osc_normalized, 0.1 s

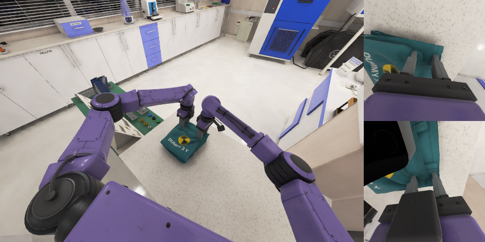R 520 66 70, -8 3 -100, 94 -33 -8, 40. L 555 187 70, -8 3 -100, 94 -33 -9, 39. Base. Head 22 50. Camera 122 29 638, 60 24 -77, 37 -93 0

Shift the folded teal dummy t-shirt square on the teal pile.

[0.001, 0.000, -0.015, 0.000, 0.000, 0.000, 0.16, -0.006, -0.003, -0.015, 0.000, 0.000, 0.000, 0.17, 0.000, 0.000, 0.000, 0.000, 0.000]
